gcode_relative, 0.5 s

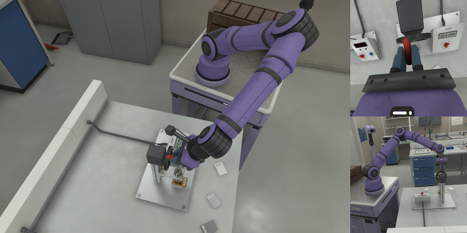R 857 43 282, 13 -55 -82, -97 -23 -1, 16. Camera 1185 212 1002, -53 -29 -80, -47 88 0

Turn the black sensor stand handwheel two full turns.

G91 G1 X-38.6 Y-8.9 Z-8.3 A0.0 B0.0 C0.0 S13.9
